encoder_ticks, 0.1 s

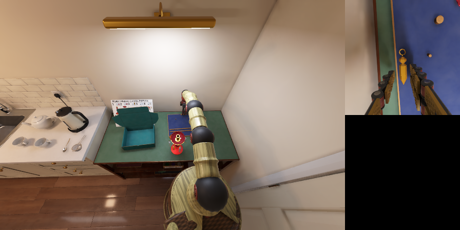R joints 21 81 6 37 0 56 -92, 797 -286 55, -1 1 -100, -95 32 1, 33. Torso joints 414. Base. Camera 53 158 1080, 58 -24 -78, -38 -93 0
2283,2966,2115,2471,2052,2690,996,33,414,0,0,2048

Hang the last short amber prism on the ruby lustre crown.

2282,2987,2114,2457,2052,2683,997,33,414,0,0,2048
